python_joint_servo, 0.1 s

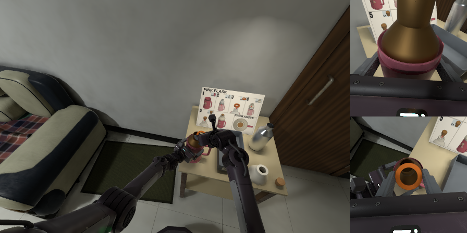R joints -1 -4 -4 101 -19 -60 0, 570 -109 284, 61 25 -75, 38 -92 0, 53. L joints 23 -9 -20 29 -21 16 -13, 599 -87 139, 70 -64 -31, -68 -73 0, 105. Torso joints 915. Base. Camera 136 4 905, 67 4 -74, 5 -100 0
right.servo_j([-0.010, -0.061, -0.063, 1.761, -0.337, -1.044, 0.001])
right.gripper.move(0.053)
left.servo_j([0.403, -0.152, -0.342, 0.512, -0.368, 0.277, -0.228])
left.gripper.move(0.105)
torso.move(0.915)
base.move(0.000, 0.000, 0.000)

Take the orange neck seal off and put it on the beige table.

right.servo_j([-0.079, -0.143, 0.185, 1.813, -0.752, -0.973, -0.001])
right.gripper.move(0.042)
left.servo_j([0.406, -0.152, -0.342, 0.506, -0.369, 0.283, -0.227])
left.gripper.move(0.094)
